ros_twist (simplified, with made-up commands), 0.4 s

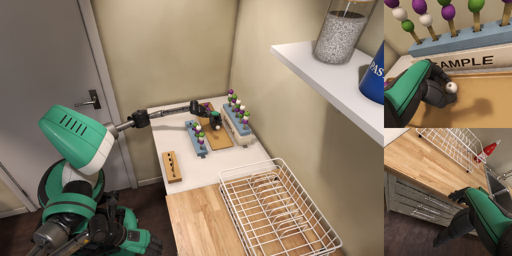R 401 -356 93, 0 0 -100, 100 0 0, 96, tips 15 -12 123, 21 106 124, 4 106 125, -13 107 122, -28 104 102. L 800 369 -7, 29 -21 -94, -81 -58 -12, 14, tips 15 -24 125, 16 -63 126, 6 -44 74, -10 -40 66, -21 -39 59. Base. Camera 541 -723 988, 7 74 -67, 100 -9 0

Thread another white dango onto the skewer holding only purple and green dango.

right_twist: {linear: {x: 0.000, y: 0.000, z: 0.000}, angular: {x: 0.00, y: 0.00, z: 0.00}}
right_gripper: {position: 0.096}
right_thumb: {thumb_x: 0.000, thumb_y: 0.000, thumb_z: 0.000}
right_index: {index_x: 0.000, index_y: 0.000, index_z: 0.000}
right_middle: {middle_x: 0.000, middle_y: 0.000, middle_z: 0.000}
right_ring: {ring_x: 0.000, ring_y: 0.000, ring_z: 0.000}
right_little: {little_x: 0.000, little_y: 0.000, little_z: 0.000}
left_twist: {linear: {x: 0.000, y: -0.001, z: 0.013}, angular: {x: 0.00, y: 0.00, z: 0.00}}
left_gripper: {position: 0.000}
left_thumb: {thumb_x: 0.000, thumb_y: -0.004, thumb_z: -0.001}
left_index: {index_x: -0.002, index_y: 0.002, index_z: 0.001}
left_middle: {middle_x: 0.000, middle_y: 0.000, middle_z: -0.009}
left_ring: {ring_x: 0.000, ring_y: 0.000, ring_z: -0.007}
left_little: {little_x: -0.001, little_y: 0.000, little_z: -0.008}
cmd_vel: {linear: {x: 0.000, y: 0.000}, angular: {z: 0.000}}
